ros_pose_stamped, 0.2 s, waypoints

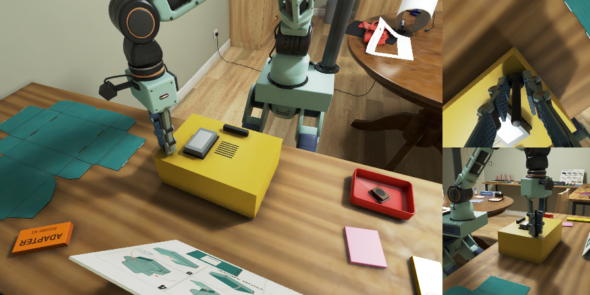R 539 -226 131, 1 0 -100, -52 -85 0, 24. Base. Camera 905 57 545, -66 -25 -71, -32 95 -4
pose: {position: {x: 0.5389, y: -0.2263, z: 0.1310}, orientation: {x: 0.962, y: -0.272, z: 0.003, w: 0.001}}
gripper: {position: 0.0236}
base: {forward: 0.0000, left: 0.0000, turn_left: 0.000}

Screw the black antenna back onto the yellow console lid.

pose: {position: {x: 0.5380, y: -0.2258, z: 0.1291}, orientation: {x: 0.963, y: -0.268, z: 0.003, w: 0.001}}
gripper: {position: 0.0386}
base: {forward: -0.0001, left: 0.0000, turn_left: 0.000}
